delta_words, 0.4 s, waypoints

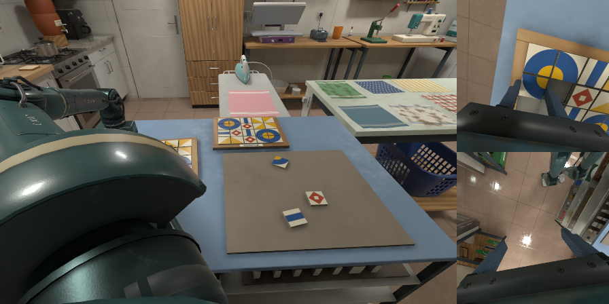R 437 166 -239, 0 100 0, -58 0 82, 110. L -368 467 591, -1 100 0, 99 2 14, 48. Base. Head 55 38. Camera 1407, 0 61 79, 100 0 0

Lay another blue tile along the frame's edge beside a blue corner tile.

R right 0 L right 0 tipaway 0 open 15 B500500500 E500500
